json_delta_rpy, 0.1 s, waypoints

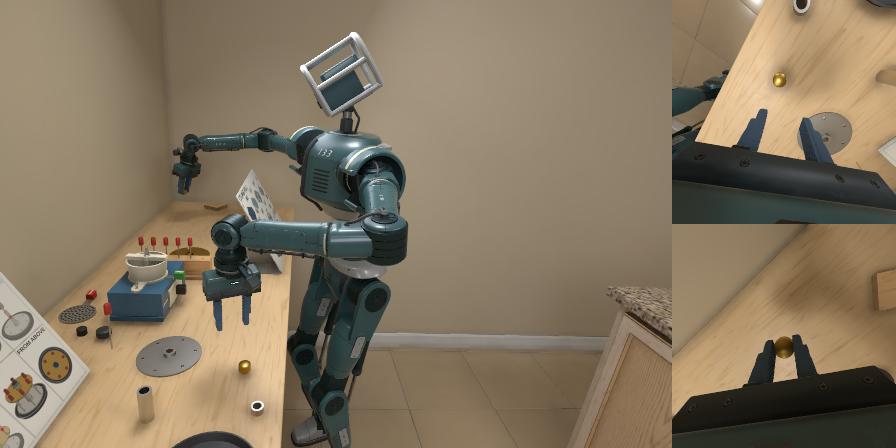R 446 -618 153, 17 -20 -96, -75 -66 1, 25. L 439 330 113, 0 -1 -100, 100 4 0, 46. Base. Camera 583 1051 606, -44 -84 -33, -90 43 8

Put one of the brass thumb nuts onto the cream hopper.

{"right": {"position": {"x": 39.1, "y": 69.6, "z": 21.5}, "rotation": {"roll": 0.3, "pitch": -0.1, "yaw": 14.2}, "grip": 0.00}, "left": {"position": {"x": -12.8, "y": 33.1, "z": -36.0}, "rotation": {"roll": 0.1, "pitch": 0.2, "yaw": 13.2}}, "base": {"forward": 0.3, "left": 0.1, "turn_left": 0.0}}
